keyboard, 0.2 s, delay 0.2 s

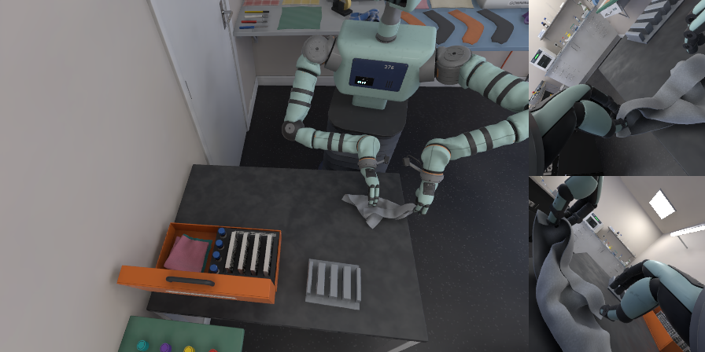R 303 945 562, -5 82 -56, -6 -57 -82, 30, tips 13 18 105, 18 61 105, 4 61 105. L 443 933 519, 0 100 0, 20 0 98, 0, tips 13 -36 103, 18 -47 105, 3 -46 105. Base. Camera 1010, -6 80 59, 100 8 0

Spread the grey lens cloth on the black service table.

R> d1 f9 s1
